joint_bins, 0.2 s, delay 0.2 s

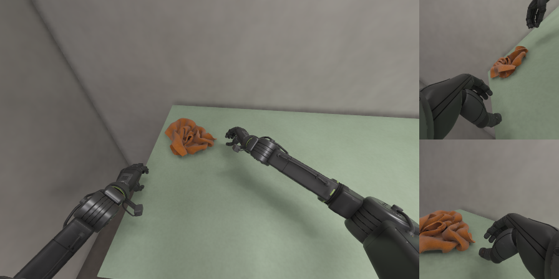R joints 48 31 -65 92 17 -34 76, 618 -21 885, 28 54 -79, 93 4 36, 19, tips 13 23 104, 17 55 106, 3 55 105, -11 56 103, -24 58 92. L joints -26 42 0 138 2 -50 41, 416 271 863, 41 0 -91, -91 0 -41, 38, tips 12 -14 104, 18 -65 105, 3 -65 105, -10 -65 102, -23 -67 92. Torso joints 710. Base. Head 6 46. Camera 133 9 1382, 69 7 -72, 10 -100 0

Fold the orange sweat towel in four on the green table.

132 115 127 104 133 142 126 61 128 128 128 128 128 128 128 128 128 128 128 128 128 128 128 128 128 128 128 128 128 128 121 128 128 128 128 128 128 128 128 128 128 128 128 128 128 128 128 128 128 128 128 128
